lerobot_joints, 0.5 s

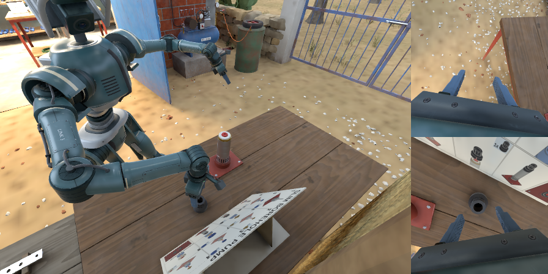R joints 75 49 -87 85 -99 81 44, 509 -292 93, -1 -1 -100, -14 -99 1, 71. L joints 57 70 -57 100 -124 74 53, 533 441 196, 47 20 -86, 40 -91 1, 64. Torso joints 439. Base. Camera 603 -638 725, -14 71 -69, 98 18 -1
{"right_j1.pos": 74.5, "right_j2.pos": 48.9, "right_j3.pos": -87.5, "right_j4.pos": 84.6, "right_j5.pos": -99.5, "right_j6.pos": 80.6, "right_j7.pos": 44.5, "right_grip.pos": 65, "left_j1.pos": 57.3, "left_j2.pos": 69.9, "left_j3.pos": -56.7, "left_j4.pos": 99.7, "left_j5.pos": -123.6, "left_j6.pos": 74.3, "left_j7.pos": 52.7, "left_grip.pos": 58, "t1.pos": 439.4, "forward.pos": 0.0, "left.pos": 0.0, "turn_left.pos": 0.0}

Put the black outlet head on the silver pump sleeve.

{"right_j1.pos": 71.9, "right_j2.pos": 47.4, "right_j3.pos": -88.2, "right_j4.pos": 82.6, "right_j5.pos": -100.9, "right_j6.pos": 77.8, "right_j7.pos": 44.3, "right_grip.pos": 57, "left_j1.pos": 57.3, "left_j2.pos": 69.9, "left_j3.pos": -56.7, "left_j4.pos": 99.7, "left_j5.pos": -123.6, "left_j6.pos": 74.3, "left_j7.pos": 52.7, "left_grip.pos": 58, "t1.pos": 439.4, "forward.pos": 0.0, "left.pos": 0.1, "turn_left.pos": 0.0}
